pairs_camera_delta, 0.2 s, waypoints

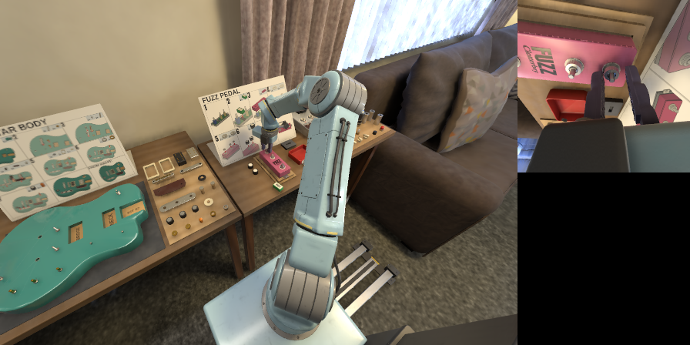R 44 -100 883, 0 69 73, -80 -44 41, 23. Camera 1446, 0 -68 -73

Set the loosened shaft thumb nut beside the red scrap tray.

position x=+1 y=+2 z=-2 rotation rx=+0.0 ry=+6.1 rz=+6.6
